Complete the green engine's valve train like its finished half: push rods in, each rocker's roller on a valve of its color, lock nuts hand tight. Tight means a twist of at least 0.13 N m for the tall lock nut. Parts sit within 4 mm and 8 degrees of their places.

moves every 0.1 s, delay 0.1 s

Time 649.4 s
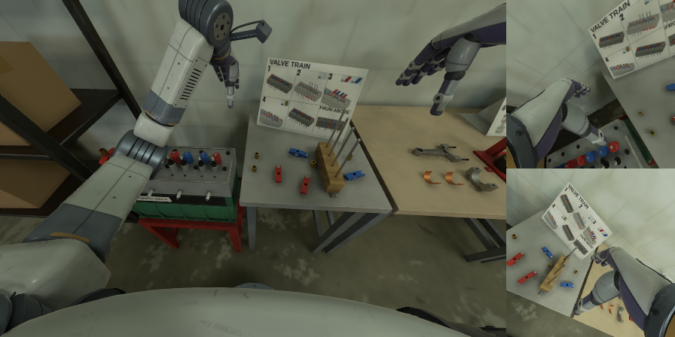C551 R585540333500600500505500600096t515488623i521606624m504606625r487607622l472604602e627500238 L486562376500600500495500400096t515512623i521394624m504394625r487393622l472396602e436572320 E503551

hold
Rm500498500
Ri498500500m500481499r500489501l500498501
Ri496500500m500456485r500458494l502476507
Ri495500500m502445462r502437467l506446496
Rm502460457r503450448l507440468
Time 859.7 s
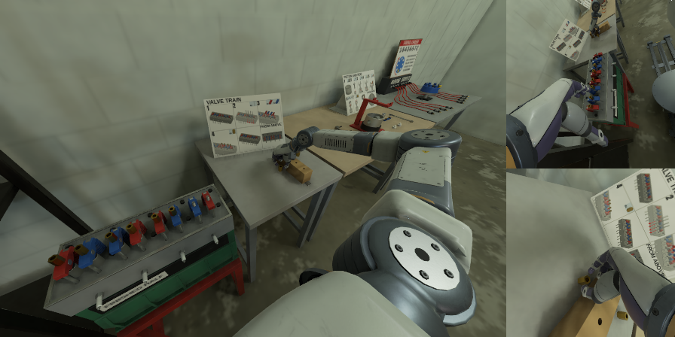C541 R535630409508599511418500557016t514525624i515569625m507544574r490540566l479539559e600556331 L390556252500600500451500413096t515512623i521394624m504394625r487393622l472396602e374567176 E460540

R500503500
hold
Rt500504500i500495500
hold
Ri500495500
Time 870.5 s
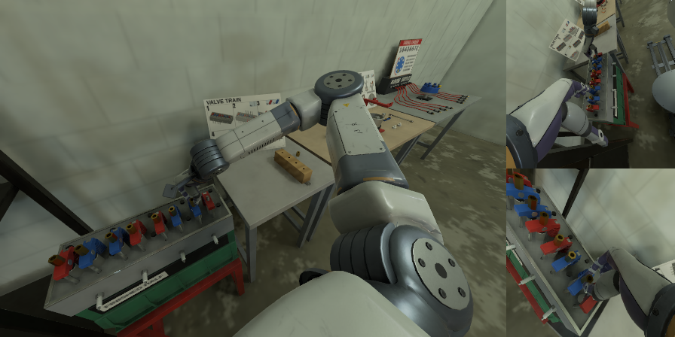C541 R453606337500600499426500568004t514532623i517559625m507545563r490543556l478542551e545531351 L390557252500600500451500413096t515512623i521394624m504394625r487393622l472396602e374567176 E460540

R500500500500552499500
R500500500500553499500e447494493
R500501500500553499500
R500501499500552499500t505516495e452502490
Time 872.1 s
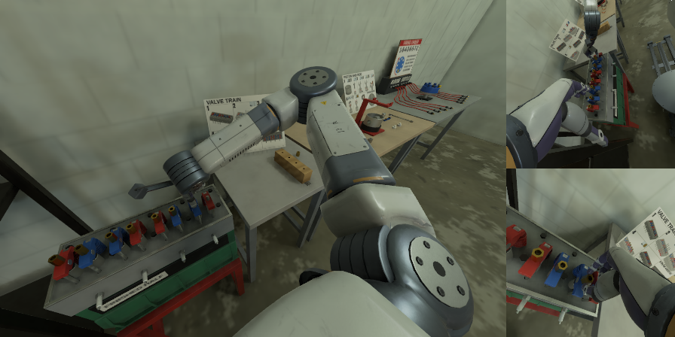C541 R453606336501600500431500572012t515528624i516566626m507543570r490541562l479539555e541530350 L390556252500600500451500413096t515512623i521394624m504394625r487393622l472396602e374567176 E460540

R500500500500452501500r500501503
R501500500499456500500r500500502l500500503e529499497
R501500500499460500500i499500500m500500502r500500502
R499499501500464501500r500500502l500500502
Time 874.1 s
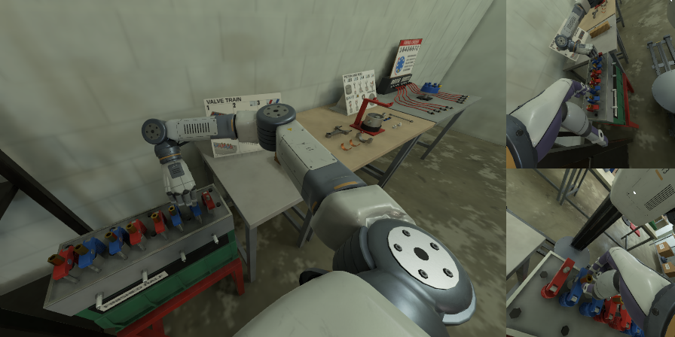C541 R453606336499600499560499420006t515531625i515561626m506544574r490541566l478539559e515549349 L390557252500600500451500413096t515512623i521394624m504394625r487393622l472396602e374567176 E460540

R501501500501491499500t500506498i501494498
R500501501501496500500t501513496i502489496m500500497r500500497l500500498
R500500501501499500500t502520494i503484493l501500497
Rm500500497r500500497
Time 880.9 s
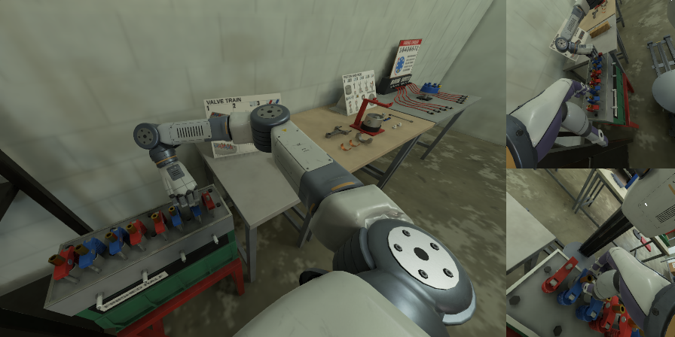C541 R453606336500600500567500426004t515532624i516559625m507544573r490540565l479539558e513549349 L390557252500600500451500413096t515512623i521394624m504394625r487393622l472396602e374567176 E460540

R500500500500504500500m500500497r500500497l501500497
R500500500500514500500m500500497r500500497
R500500500500527500500m500500497r500500497l501501498e517498505
R500500500500541500500m500500497r500500497l500500498 Le500499500
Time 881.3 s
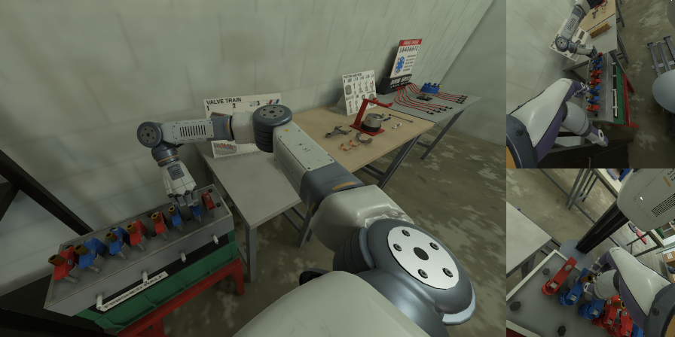C541 R453605336500600500544500410004t514533624i516559625m507544569r490540561l479540555e516548350 L390556252500600500451500413096t515512623i521394624m504394625r487393622l472396602e374566177 E460540

R500500500500550500500
R500500500500552500500m500500497r500501497l500500498
R500500500500553500500
R500500500500553501500m500500497l500501498e549497504
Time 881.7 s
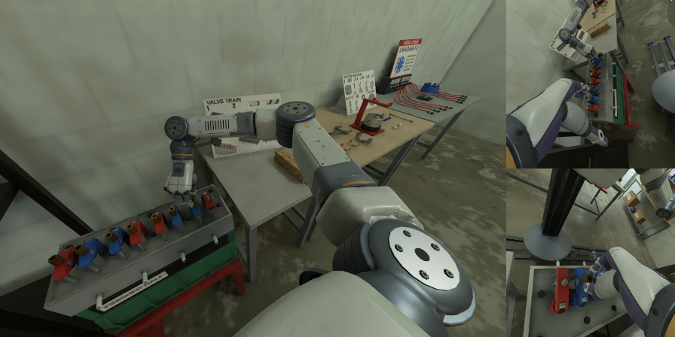C541 R453606336501600500478501402004t513533624i516559625m507544566r490541558l479540553e534549353 L390557252500600500451500413096t515512623i521394624m504394625r487393622l472396602e374567176 E460540

R500500500500553501500t504517494m500500497r500501498
R501500500500553501500e544486497
R501500500500551501500
R500500500500543501500m500501499r499502499l500501500e524475494
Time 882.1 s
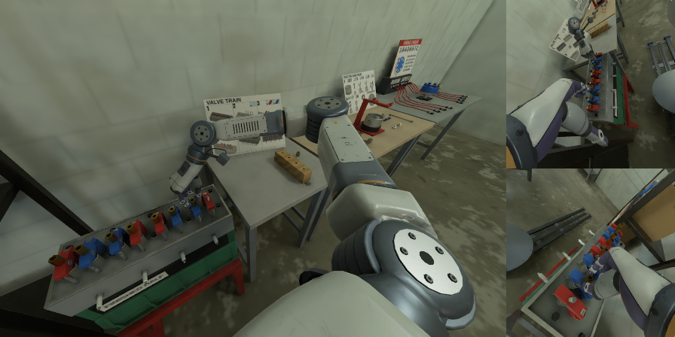C541 R453606336501600500417501445003t513533624i516559625m507544563r490542556l478541551e551543353 L390556252500600500451500413096t515512623i521394624m504394625r487393622l472396602e374567176 E460540

R500499500500536501500
R501500499501533500500e505470493
R501500499501531500500e502478494
R501500499500530500500e502494498
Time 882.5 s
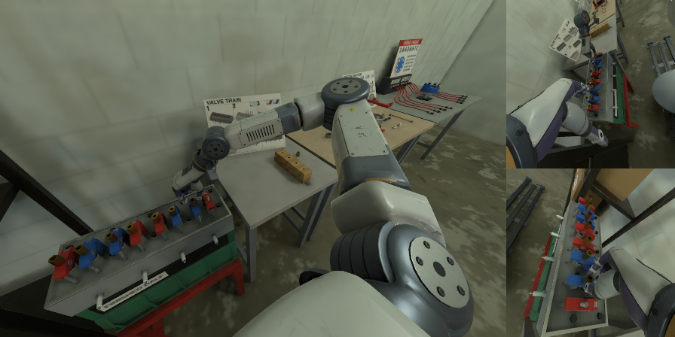C541 R453606336500600500400500492004t513533624i516559625m507545562r490543556l478542551e555533350 L390557252500600500451500413096t515512623i521394624m504394625r487393622l472396602e374567176 E460540

R501500499500530500500t506517495e501509502
R501500499501534499500e496520505
R500500499501540499500e488526507
R500500499501547500500
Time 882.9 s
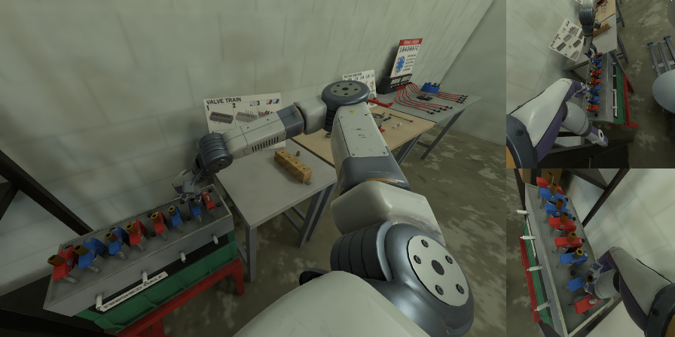C541 R453606336501600499409501541004t514534624i516560625m507545562r490543556l478542551e553539352 L390556252500600500451500413096t515512623i521394624m504394625r487393622l472396602e374567176 E460540

R500500499501551500500
R499500499501552500500
R499500499501553499500e445495498
R499500499501554499500e443492494
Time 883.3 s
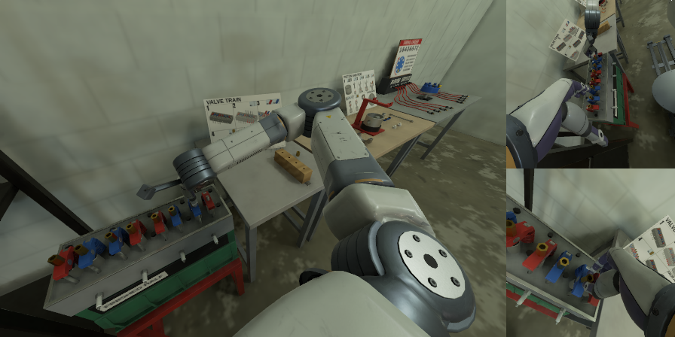C541 R453606336499600499471501596004t515534624i516560625m507545562r490543556l478542551e536540352 L390556252500600500451500413096t515512623i521394624m504394625r487393622l472396602e374567176 E460540

R499500499501554498500e444493490
R499500499501549498500e452486487
R499500499500539499500e463479485
R500499499500527499500t503510497i502490497e475480487
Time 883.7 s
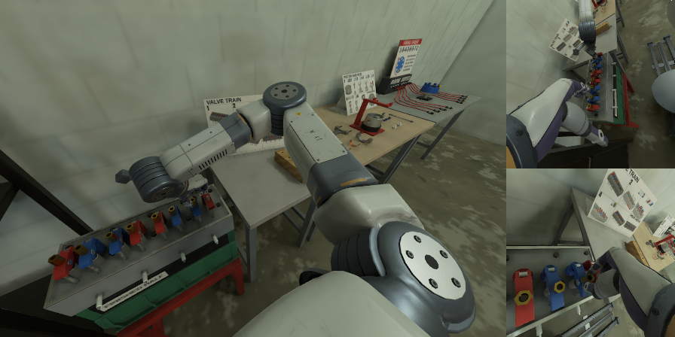C541 R454606336499600500534501594004t515534624i516560625m507545562r490543556l478542551e517534348 L390557252500600500451500413096t515512623i521394624m504394625r487393622l472396602e374567176 E460540

R499499500500513499500t500502500i500498500
R499500500500499499500t500498500i500502500
R500500500500485499500t500496500i499503500
R500500500500473500500t501496500i500504500e518494504
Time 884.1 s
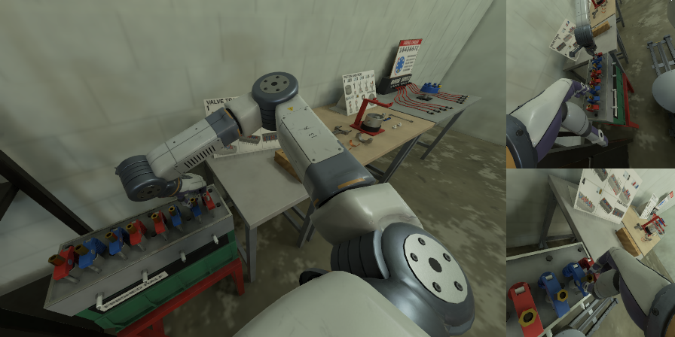C541 R454606336500600500527500596008t515531624i515563626m507545562r490543556l478542551e516532346 L390557252500600500451500413096t515512623i521394624m504394625r487393622l472396602e374567176 E460540

R500500500500460500500t500497500
R500500500500452500500t500498500i500501500m500500502r500499502l500499501e540495508
R501500500500450501500m500499508r500498506l500499503
R501499500500449501500m499498508r500499504e551503507
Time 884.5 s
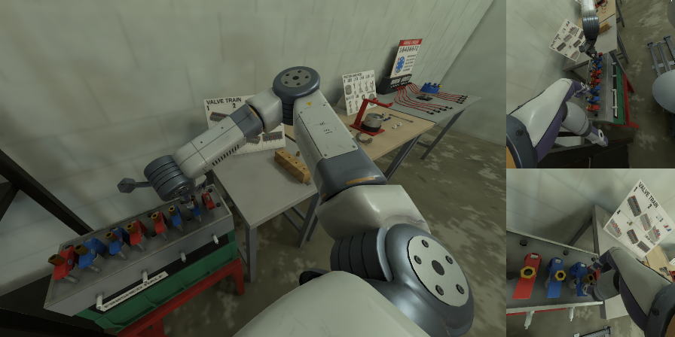C541 R453606336500600499459501591011t515528624i515566626m507544567r490541560l478541553e531530350 L390556252500600500451500413096t515512623i521394624m504394625r487393622l472396602e374567176 E460540

R501499500500448500500m499497505r500497504l501499505
R500500500500449501500m500499504r500498504l501499504e547506501
R500501500500450501500m500501503l500500503
R500500500500454501500m500502503l500500502e527497496
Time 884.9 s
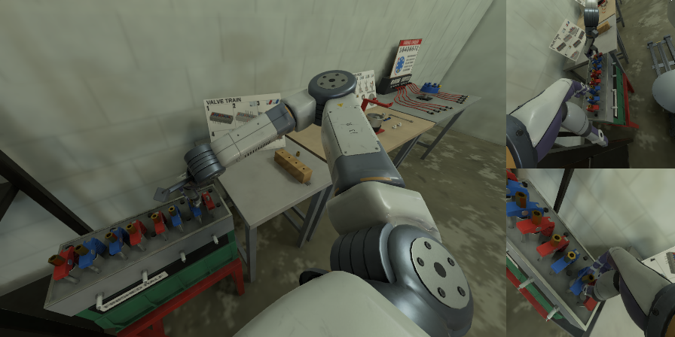C541 R453606336501600500412501548011t515528624i515565626m507542572r490539564l478540557e550532351 L390556252500600500451500413096t515512623i521394624m504394625r487393622l472396602e374567176 E460540

R500499501499460501500m500501502r500500502
R500499501499466501500r500501502
R499499501500469501500l501500501
R499500501500469501500e506527506
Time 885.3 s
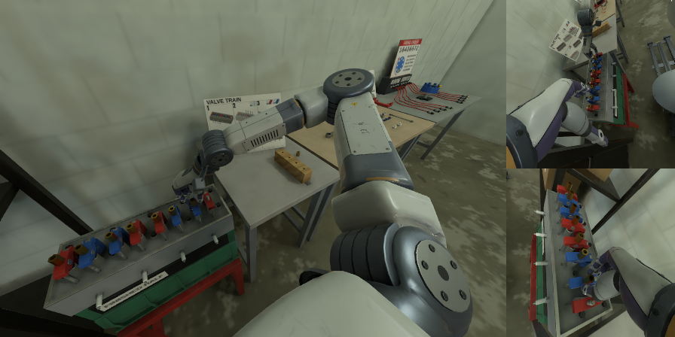C541 R453606336500600500400500491011t515528624i515565626m507543574r490540566l479540559e555532350 L390556252500600500451500413096t515512623i521394624m504394625r487393622l472396602e374567176 E460540

R499500501500467500500l500499501e503537508
R501501501500465500500
R500500501500460500500
R500500500500455500500
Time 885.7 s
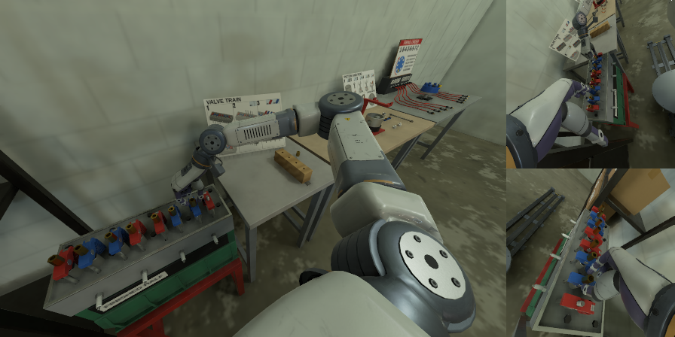C541 R453606336500600500415501448011t515528624i515565626m507543574r490540566l478539560e553545353 L390556252500600500451500413096t515512623i521394624m504394625r487393622l472396602e374567176 E460540

R499500499499451500500l501500500e467514504
R499501500500450500500
R499500500500449500500
R500501500500448500500e451504497
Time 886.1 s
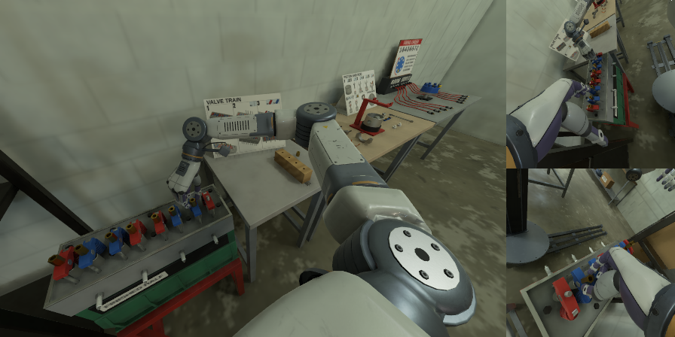C541 R453606336499600499480499402011t515528624i515565626m507543574r490540566l479539560e537551354 L390556252500600500451500413096t515512623i521394624m504394625r487393622l472396602e374567176 E460540

R499500500501448500500
R499500500501449499500t500503500i500496500
R500501499501455499500t500505500i500494500e461499491
R500500500501465499500t500505500i500494500
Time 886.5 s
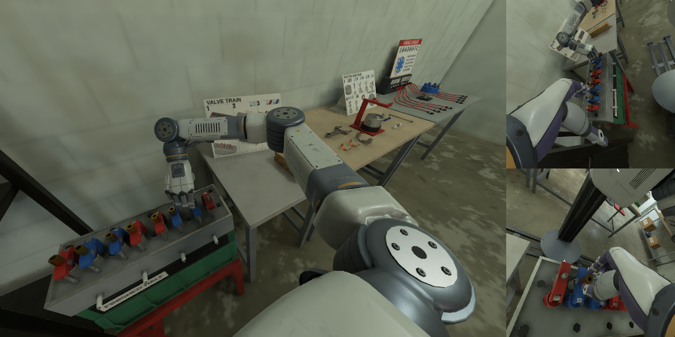C541 R453606336499600499541499409008t515530625i515562626m507543574r490540566l479539560e519551351 L390557252500600500451500413096t515512623i521394624m504394625r487393622l472396602e374567176 E460540

R500500501502477499500t500500499i501493500
R500500500501488499500t500502499i500497499
R500500500501495500500t501509498i502491497m500500499r500500499l500500499
Rt501516496i502486495m500500497r500500497l500500497
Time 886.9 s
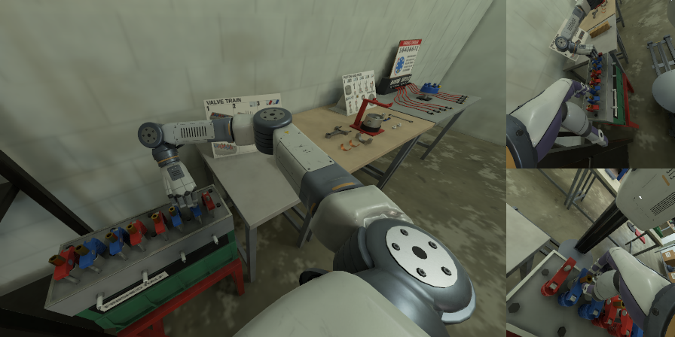C541 R453606336500600499560500420005t515531624i516559626m507544574r490540566l479539560e514551349 L390557252500600500451500413096t515512623i521394624m504394625r487393622l472396602e374567176 E460540

R500500501t502519494i503483493l501500497
Ri503482493m500500497r500500497
Rm500500497r500500497l501501497
R501500500500508500500m500500497
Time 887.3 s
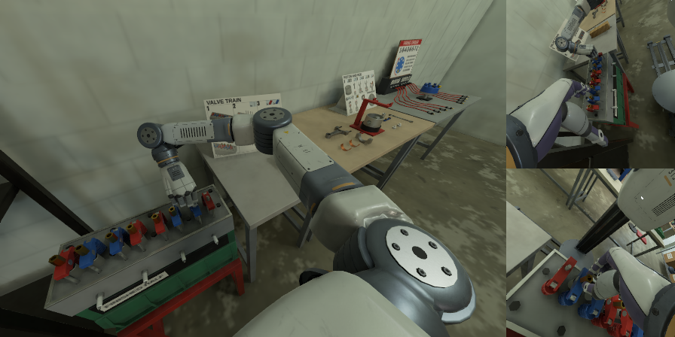C541 R453606336500600500561500420004t515533624i516559626m507544570r490540562l479539556e514551349 L390557252500600500451500413096t515512623i521394624m504394625r487393622l472396602e374567176 E460540

R500500501500519500500m500500497r500500497l500500498e512499504
R500500501500532500500m500500497r500501497l500500498
R500500500500544500500e534499508
R501500500500551500500m500500497r500501497l500501498 Le499501503
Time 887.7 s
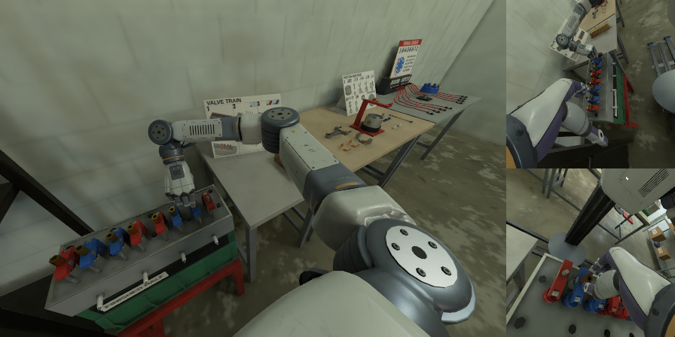C541 R453605336500600500512500401004t514532624i516559626m507544566r490541559l479540553e523549352 L390555252500600500451500413096t515512623i521394624m504394625r487393622l472396602e374566177 E460540

R501500501500552500500
R501500501500552500500
R501500500500552501500m500501498r500501499l500501499
R501500500500552501500e544491499
